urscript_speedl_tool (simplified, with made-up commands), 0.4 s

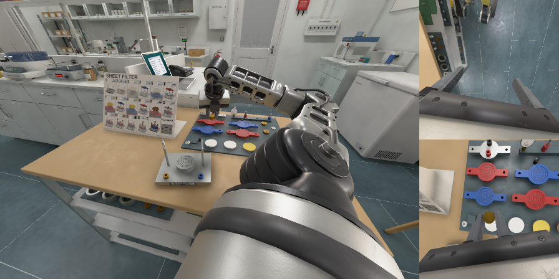R 10 269 545, -5 90 44, 99 0 11, 25. L -429 41 -113, 0 100 0, -47 0 -88, 110. Base. Head -62 36. Camera 1212, 0 59 81, 100 0 0

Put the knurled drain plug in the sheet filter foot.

right: speedl(in_tool([-0.055, -0.134, -0.063, 0.03, 0.01, -0.09]), a=5)
right: rq_move(255)
left: speedl(in_tool([0.000, 0.000, 0.000, 0.00, 0.00, 0.00]), a=5)
left: rq_move(0)
set_base([0.000, 0.000, 0.000])
set_head([0.00, 0.00])
